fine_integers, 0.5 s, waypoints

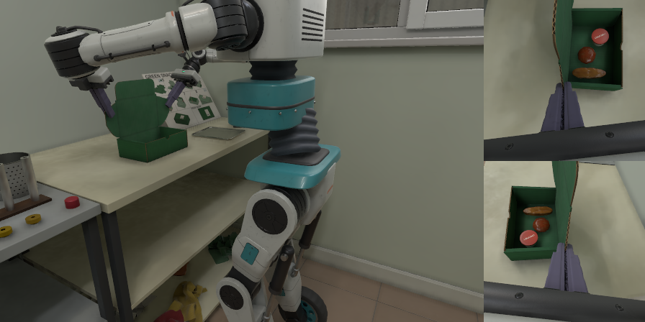R 581 -148 938, 17 68 -71, 98 -22 3, 2. L 586 135 947, 13 -46 -88, -98 -21 -3, 2. Base. Camera -336 837 1143, 47 -82 -33, -87 -50 -1
58142,-14830,93756,-19816,-16139,-8390,162,58552,13493,94712,21696,-17697,5779,162,0,0,0

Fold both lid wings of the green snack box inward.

55848,-14044,93468,-22973,-12711,-10209,0,56795,12936,94645,25012,-13684,7295,0,1,7,3
